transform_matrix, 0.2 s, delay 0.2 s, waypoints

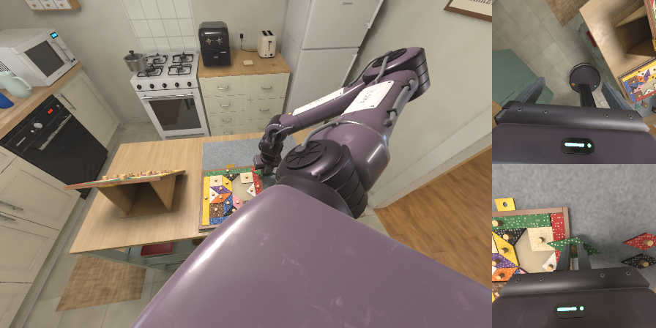R 263 -485 88, 12 -13 -98, -75 -66 0, 13. L 510 222 452, 0 0 -100, 0 -100 0, 110. Base. Head -57 52. Camera 95 -65 718, 33 -51 -79, -84 -54 0
right matrix: 0.654 -0.748 0.117 0.263 -0.736 -0.664 -0.131 -0.485 0.176 0.000 -0.984 0.088; gripper: 0.013
left matrix: 1.000 0.000 -0.001 0.510 0.000 -1.000 0.000 0.222 -0.001 0.000 -1.000 0.452; gripper: 0.110
base: 0.000 0.000 0.000
head: -0.995 0.913

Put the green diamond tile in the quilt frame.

right matrix: 0.606 -0.788 0.107 0.279 -0.776 -0.615 -0.137 -0.431 0.174 0.000 -0.985 0.084; gripper: 0.008
left matrix: 1.000 0.000 -0.001 0.511 0.000 -1.000 -0.001 0.222 -0.001 0.001 -1.000 0.452
